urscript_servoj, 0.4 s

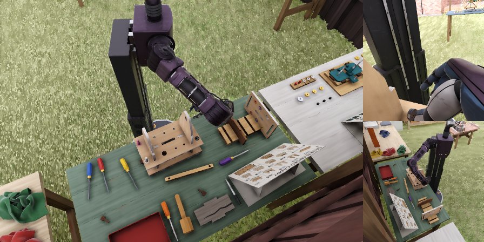R joints 68 44 -123 93 -50 70 108, 221 -178 223, -69 -26 -68, -39 92 3, 21, tips 13 16 104, 13 63 105, 5 37 62, -9 34 56, -18 32 50. Torso joints 938. Base. Camera 112 -837 1300, 3 49 -87, 100 -5 1
servoj([1.1943, 0.7739, -2.1507, 1.6162, -0.8685, 1.2183, 1.8802])
rq_move(187)
set_thumb([0.013, 0.016, 0.104])
set_index([0.013, 0.063, 0.105])
set_middle([0.005, 0.037, 0.062])
set_ring([-0.009, 0.034, 0.056])
set_little([-0.018, 0.032, 0.050])
set_torso([0.938])
set_base([0.000, 0.000, 0.0000])

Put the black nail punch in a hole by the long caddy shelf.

servoj([1.2016, 0.7895, -2.1449, 1.6163, -0.8641, 1.2183, 1.8776])
rq_move(186)
set_index([0.012, 0.063, 0.105])
set_ring([-0.009, 0.033, 0.055])
set_base([0.000, 0.000, 0.0004])
